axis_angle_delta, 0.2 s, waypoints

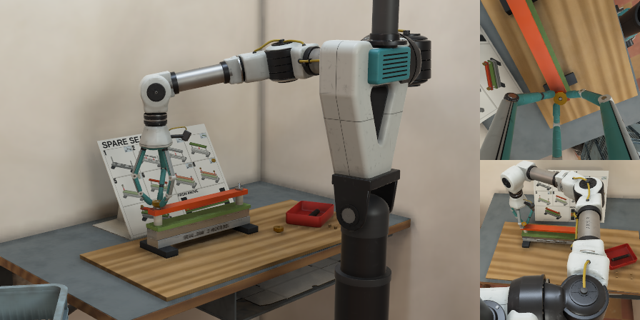R 599 31 150, 0 0 -100, -47 88 0, 24, tips 0 -18 198, 15 12 199, -18 1 198. Base. Camera -738 1330 674, 62 -76 -22, -78 -63 0

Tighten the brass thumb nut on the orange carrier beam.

position: 0.0 0.0 0.0; rotation: 0.00 0.00 -1.00 34.0; gripper: 1.0; thumb: 0.0 0.7 -0.2; index: -1.4 -0.7 -0.5; middle: 1.2 0.0 -0.3
base: 0.0 0.0 0.0
